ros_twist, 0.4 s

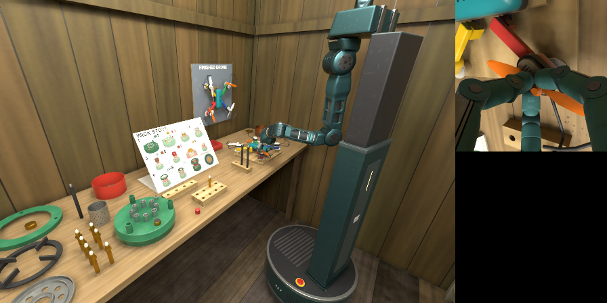R 358 139 872, 45 -12 -88, -81 36 -46, 6, tips 0 -6 151, 11 6 151, -13 7 151. Base. Camera -467 944 1352, 76 -51 -40, -56 -83 1

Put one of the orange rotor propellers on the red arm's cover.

twist: {linear: {x: 0.000, y: 0.000, z: -0.010}, angular: {x: 0.00, y: 0.00, z: 0.00}}
gripper: {position: 0.000}
thumb: {thumb_x: 0.000, thumb_y: 0.003, thumb_z: -0.002}
index: {index_x: -0.001, index_y: 0.004, index_z: 0.000}
middle: {middle_x: 0.001, middle_y: 0.004, middle_z: 0.001}
cmd_vel: {linear: {x: 0.000, y: 0.000}, angular: {z: 0.000}}
